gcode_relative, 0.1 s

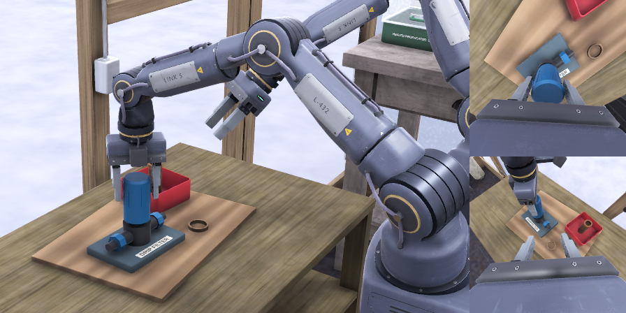R 553 26 246, 46 50 -73, 74 -67 0, 54. L 635 187 137, 0 0 -100, -71 -70 0, 63. Base. Camera -222 1300 837, 45 -79 -40, -86 -51 4

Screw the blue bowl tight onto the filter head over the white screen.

T2 G91 G1 X-0.1 Y-0.7 Z0.4 A0.0 B-0.1 C6.3 S49.0
